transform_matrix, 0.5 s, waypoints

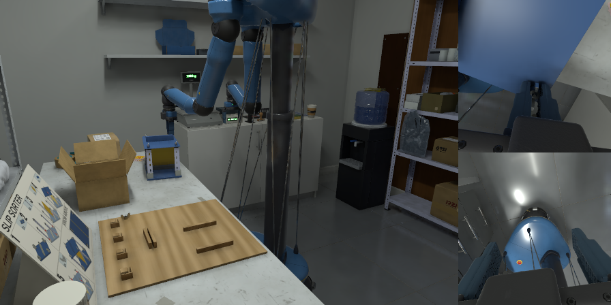R 259 -442 187, 0 0 -100, -78 -62 0, 94. L 489 -40 182, 1 0 -100, 77 -64 1, 13. Base. Camera -352 1504 573, 30 -91 -28, -95 -31 0
right matrix: 0.622 -0.783 0.000 0.259 -0.783 -0.622 -0.002 -0.442 0.001 0.001 -1.000 0.187; gripper: 0.094
left matrix: 0.644 0.765 0.006 0.489 0.765 -0.644 -0.002 -0.040 0.002 0.005 -1.000 0.182; gripper: 0.013
base: 0.000 0.000 0.000

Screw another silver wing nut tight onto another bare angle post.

right matrix: 0.622 -0.783 0.000 0.260 -0.783 -0.622 -0.002 -0.442 0.001 0.001 -1.000 0.187
left matrix: 0.949 -0.317 -0.001 0.489 -0.317 -0.949 0.003 -0.039 -0.002 -0.002 -1.000 0.179; gripper: 0.000
